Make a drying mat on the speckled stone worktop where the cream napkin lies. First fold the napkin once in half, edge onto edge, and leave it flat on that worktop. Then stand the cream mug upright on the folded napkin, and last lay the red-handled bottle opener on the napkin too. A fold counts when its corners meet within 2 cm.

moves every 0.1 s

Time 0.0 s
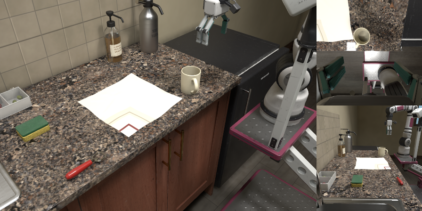C537 R548609495501600499571500571120e632537473

R501499500
R496501498
R487505495500500500492
R476510491500499500500
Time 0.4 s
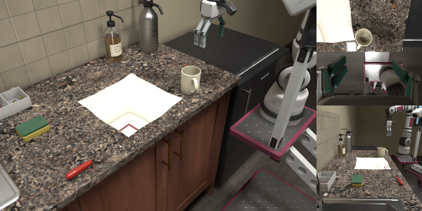C537 R543611493501600499570500571112e629536474

R466515489500499500495
R460518487
R456519486500499501495
R455520485
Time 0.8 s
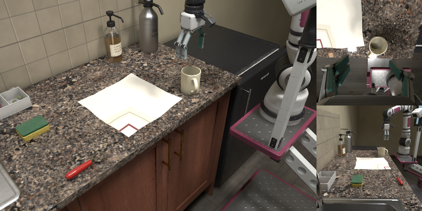C537 R525620487501600500569499572102e612537478

R455520485500499501494
R456520485
R455520485500499501495
R456519485
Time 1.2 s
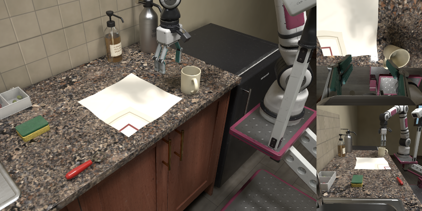C537 R505630481502600500568499573090e591541482

R456519486500499502495
R456520486
R455520486500499501495
R456519486
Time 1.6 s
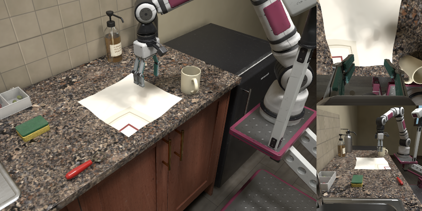C537 R485639474501600500567499574079e571550482

R455520486500499501494
R457520486
R458522487500499501500
R462527488500499501497
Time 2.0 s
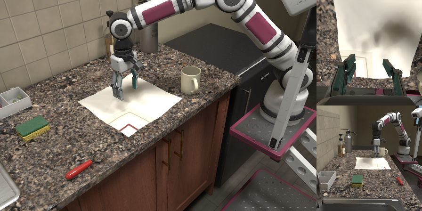C537 R466650468501600500566499575070e552565479

R470533491
R482529495
R492522497
R498513499
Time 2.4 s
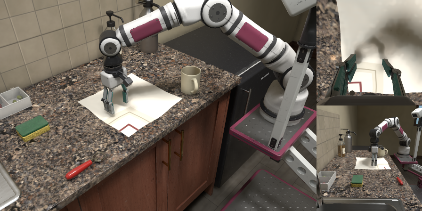C537 R458663465501600500566499575070e542577477

hold
hold
hold
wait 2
R502496500
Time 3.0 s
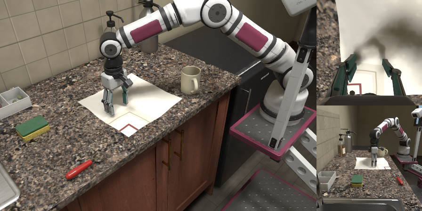C537 R458663465501600500566499575070e542577477

R503495500
hold
hold
hold
R501500500
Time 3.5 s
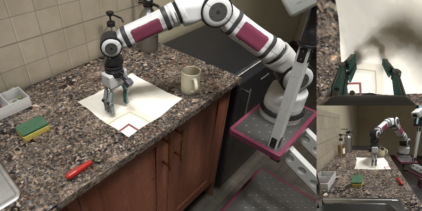C537 R459662465501600500566499575070e542576477

R501502500
R501503500
R502503500
R502503500
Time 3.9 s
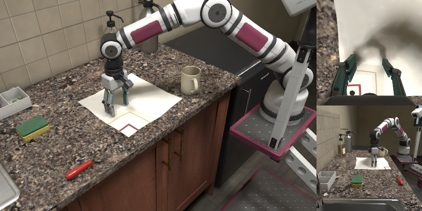C537 R459665465501600500566499575070e542577477

R501503500
R501504500
R501504500
R501498500
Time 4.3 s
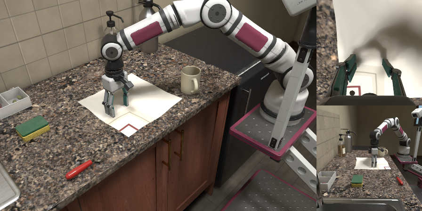C537 R459666465500600500566500575070e541577477

hold
hold
hold
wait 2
R498498494
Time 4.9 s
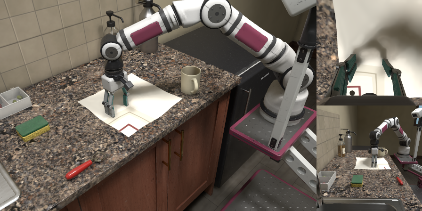C537 R459666465501600500566500575070e541577477

R495499487500500501500
R491499480
R489499478
R491499480
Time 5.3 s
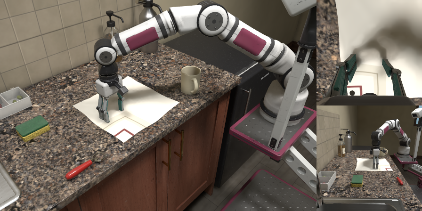C537 R454666457500600500566500575070e538582473

R494499486
R497499493
hold
hold
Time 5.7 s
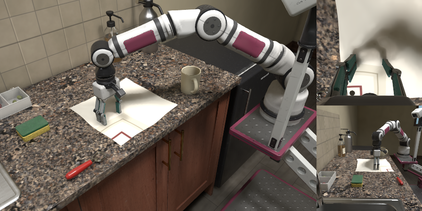C537 R453666454500600500566500575070e537584471

R502490497
R504482491499500501490
R509477478499500501488
R514480466500500500475
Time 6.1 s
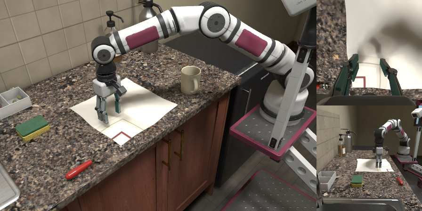C537 R455659447499600499566501575052e539581469

R517484456
R518490454500500500486
R517494456
R516498459
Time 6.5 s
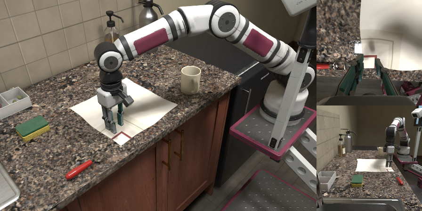C537 R463656427499600500566501575030e543577459

R511504471
R507507484
R504506493
hold
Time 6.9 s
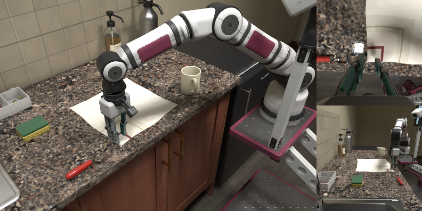C537 R465659421499600500566500575030e544578455

hold
hold
R501499500
R502501499500501500500
R503503499
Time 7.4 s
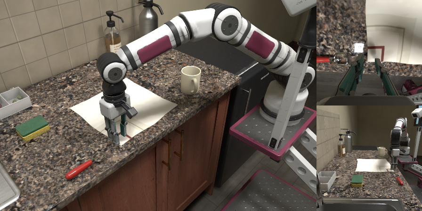C537 R465660421500600500567501575030e544578455

R503503499
R502503499
R502503498
R502503499
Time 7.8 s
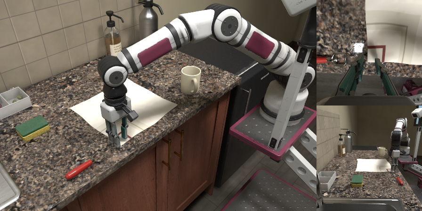C537 R466662420500600500567500575030e544578454

R502502500
R501503500
R501503500
R501503500
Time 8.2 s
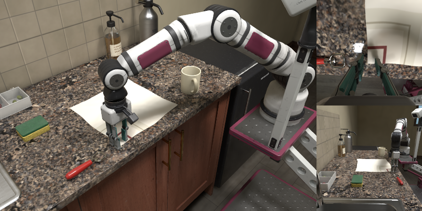C537 R466664420500600500567500575030e543579454

R502502500
R502502500
R501498500
hold
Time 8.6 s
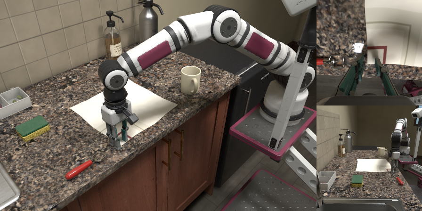C537 R465665420500600500567500575030e543579454

hold
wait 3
R503499502500500500493
R504500503500500500484
R504500504
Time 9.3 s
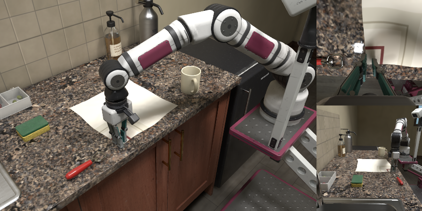C537 R466665421500600500567500575014e544579455

R504499503499500500493
R505499503500500500493
R504499503500500500495
hold
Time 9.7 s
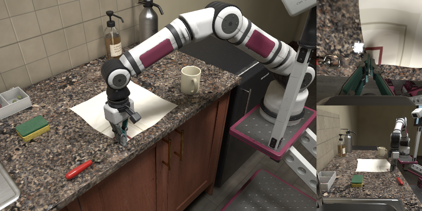C537 R467665422500600499567500575002e544577456

R502498501
hold
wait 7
R501499499
hold
